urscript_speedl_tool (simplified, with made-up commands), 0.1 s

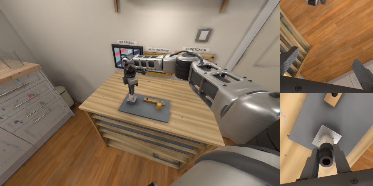R -57 404 488, 0 100 0, 46 0 -89, 28. L -363 227 14, 0 100 0, -89 0 -45, 110. Base. Head -27 41. Camera 519, 0 65 76, 100 0 0

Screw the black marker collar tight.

right: speedl(in_tool([0.000, 0.000, 0.000, 0.03, 0.02, 1.72]), a=5)
right: rq_move(254)
left: speedl(in_tool([0.000, 0.000, 0.000, 0.00, 0.00, 0.00]), a=5)
left: rq_move(0)
set_base([0.000, 0.000, 0.00])
set_head([0.00, 0.00])
